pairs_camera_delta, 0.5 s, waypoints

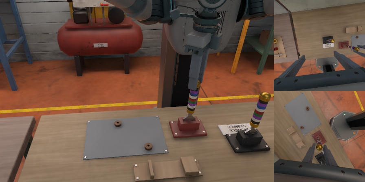R 178 -27 696, 0 82 57, 56 -47 68, 35. L 459 -140 607, 0 82 57, -99 7 -10, 128. Camera 1333, 0 -82 -57

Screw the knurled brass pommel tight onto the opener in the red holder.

R: position x=+0 y=-1 z=+0 rotation rx=+0.1 ry=-57.4 rz=-40.1 | L: position x=+0 y=+0 z=+0
